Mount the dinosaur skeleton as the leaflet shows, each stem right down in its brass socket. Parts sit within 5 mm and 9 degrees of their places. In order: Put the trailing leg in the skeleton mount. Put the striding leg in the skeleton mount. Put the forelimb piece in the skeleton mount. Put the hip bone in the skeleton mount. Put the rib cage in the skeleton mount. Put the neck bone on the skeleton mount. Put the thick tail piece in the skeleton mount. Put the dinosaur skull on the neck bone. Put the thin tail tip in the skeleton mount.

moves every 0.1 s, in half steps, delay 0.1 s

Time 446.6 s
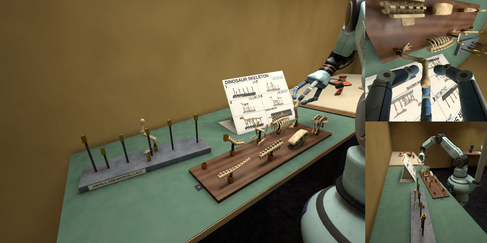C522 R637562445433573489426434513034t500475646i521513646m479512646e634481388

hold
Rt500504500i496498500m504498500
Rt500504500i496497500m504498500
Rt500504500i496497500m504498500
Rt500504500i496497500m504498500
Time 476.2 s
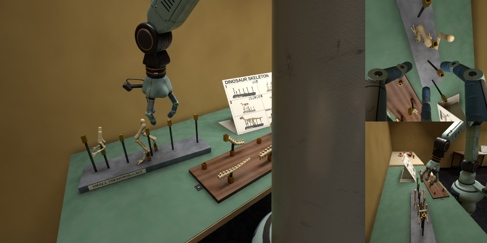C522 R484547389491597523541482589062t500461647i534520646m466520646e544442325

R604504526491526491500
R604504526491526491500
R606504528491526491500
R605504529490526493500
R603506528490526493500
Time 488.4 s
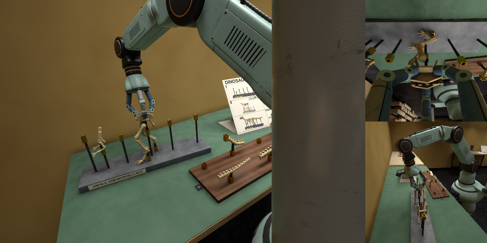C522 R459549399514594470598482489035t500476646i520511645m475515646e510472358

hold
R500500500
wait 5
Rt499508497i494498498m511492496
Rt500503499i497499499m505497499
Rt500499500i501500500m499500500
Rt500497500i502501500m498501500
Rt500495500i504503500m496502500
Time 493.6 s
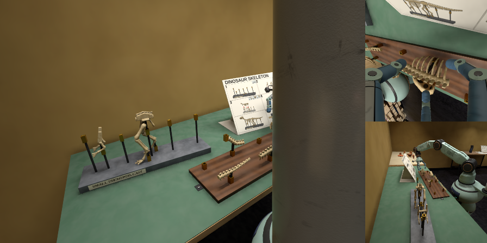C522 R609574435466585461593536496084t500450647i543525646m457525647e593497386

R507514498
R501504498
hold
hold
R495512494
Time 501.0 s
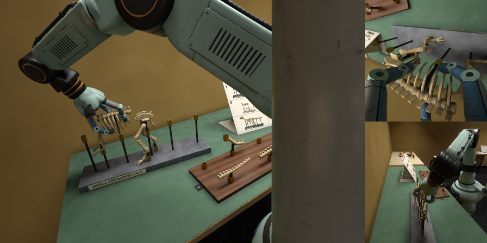C522 R437549385541584536409538516057t500465646i529518646m466519647e491476335

R502500501500498500500
R502502501500496500500
R503504502500494497500
R500506503500494497500
R499510502
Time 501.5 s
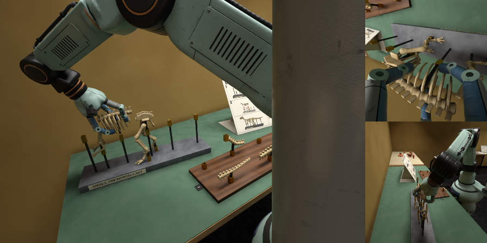C522 R438550385541583537409539512057t500465646i529518646m466519647e491476335

R500510500
R501508498
R501508498
R500510500
R500512500
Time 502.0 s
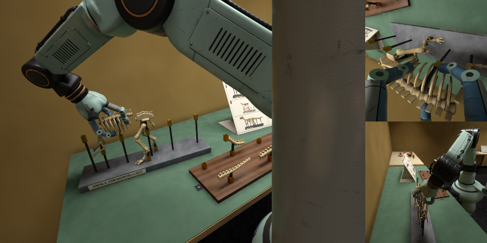C522 R438553385541583537409539512057t500465646i529519646m466519647e491476335

R500512500499500502500
R500510500
R502510501500500503500
R503510500500500503500
R501508498
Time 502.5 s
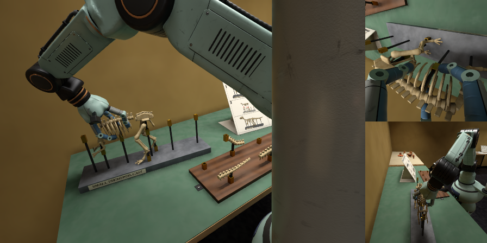C522 R438556385539584537408538512057t500465646i529519646m466519647e491476336

R500506500499500502500
R500506500
R500506500499500502500
hold
hold
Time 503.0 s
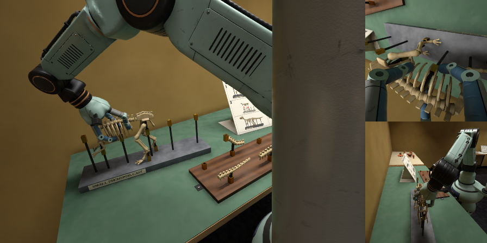C522 R438557385538585537408537512057t500464646i528518646m465518647e491476336

Rt500506499i495499499m511493497
Rt500502500i498500500m504497500
Rt500499500i501501500m499500500
Rt500497500i503502500m498501500
Rt500495500i505503500m496502500
Rt500491500i511506501m494505500
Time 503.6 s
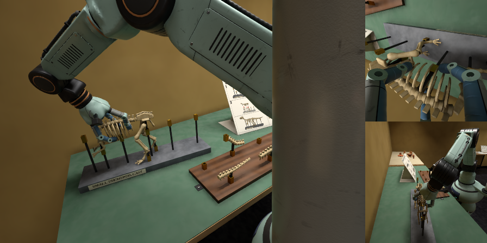C522 R438557385538585537408537512064t500460647i531520646m462520647e491476336

Ri509504501
Rt500496500i506502500m500502500
hold
hold
R495490496
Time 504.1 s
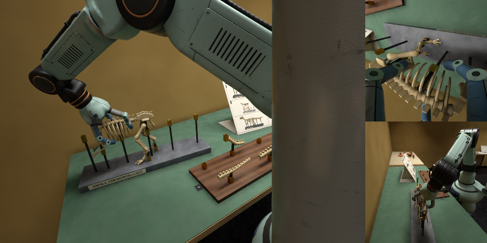C522 R438557385538585537408537512077t500454647i540523646m460523647e491476336

R491478491
R488466486
R489456485
R508450486
R534448488498498503500
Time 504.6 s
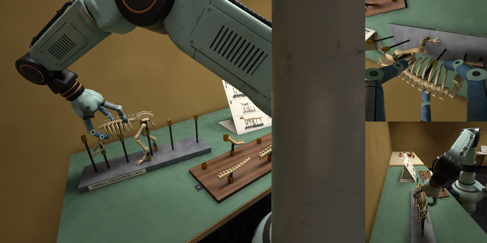C522 R436547382538585537408536512077t500454647i540523646m460523647e493473334

R562450493489492505500
R582456500480488507500t500506500i495497500m505497500
R592464505466482510500t500512500i490494500m510494500
R596474508456478510500t500512500i490494500m511494500
R599482510452480512500t500512500i490494500m511494500
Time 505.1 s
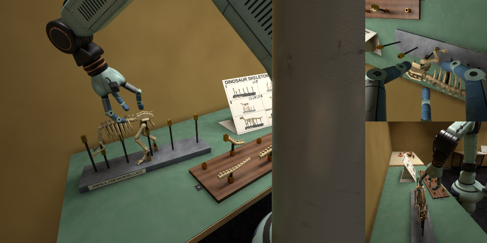C522 R458537381527594520405529491058t500464647i532519647m468519647e516455334

R604488514454482516500t500503499i496498499m505497498
R605494512459484519500t500514495i484490494m517490493
R605502512462488522500t500504500i496497500m504498500
R599508513468492524500t500500501i501500501m499501501
R595512512474496526500t500507498i490494497m509494497
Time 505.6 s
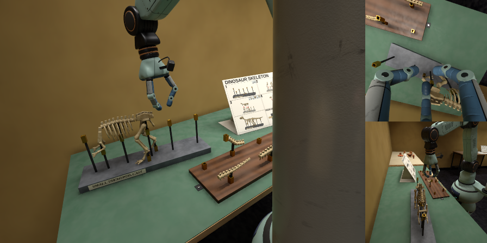C522 R487537384505598483404500471036t500474646i523513645m478513645e537446334

R591516511478500526500t500500501i500500501m500500501
R589520510483502527500t500506498i492495497m508495497
R586524511487506528500t500495502i506504503m493504503
R580526509493508527500
R579530508496510526500
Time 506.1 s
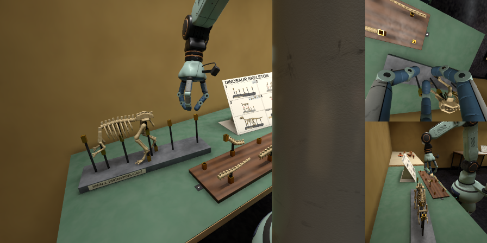C522 R508543386480594471407473477033t500475646i520512646m479512646e547444332

R579530508497512528500
R577534506500514527500
R577538506503518527500i501500500
R577540506506520526500
R575542505508522523500
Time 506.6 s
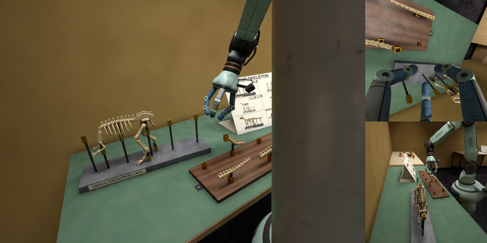C522 R527552388451584477415448490038t500473646i523513647m477513647e554444336

R578550505509524521500
R580554506510526520500
R575556505507526515500
R566556504500524510500
R551552505495518506500
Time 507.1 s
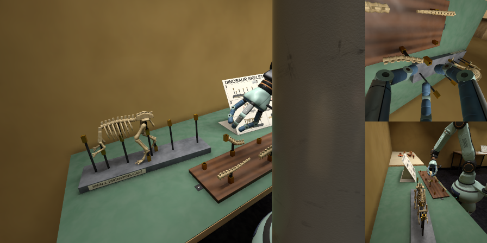C522 R548567390433574497426433508038t500473646i523513647m477513647e566449347

R536546504495512504500
R520536503493506502500
R506526502
R500514500497500500500
hold
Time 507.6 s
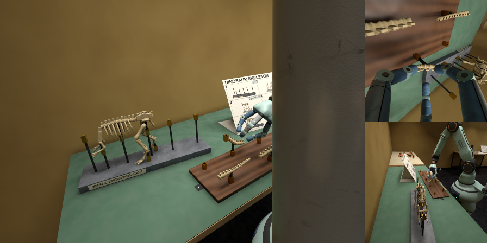C522 R552574391431572496428432513038t500473646i523513647m477513647e572454356

hold
hold
R487510501
R477520501
R476522500
R478520499
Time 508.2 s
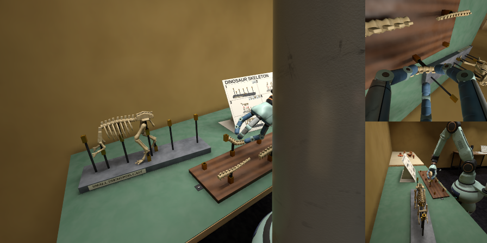C522 R548578391431572496428432513038t500473646i523513647m477513647e571456358

R481518499499498502500
R484516501
R487512501
R488510499
R491508499
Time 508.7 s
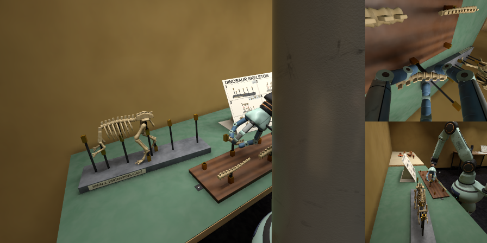C522 R544581391431572495428432513038t500473646i523513647m477513647e570458362

R496506499
hold
hold
Rt500506500i494497500m505497500
Rt500512500i489494500m511494500
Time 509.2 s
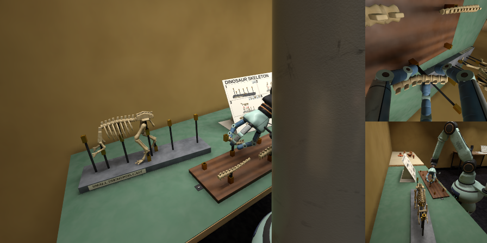C522 R543582391431572495428432513036t500475646i522513647m477513647e570458362

Rt500512500i489494500m511494500
Rt500502499i496498498m504498498
Rt500504498i493496496m507496496
Rt500507496i490495494m511493493
Ri490495495
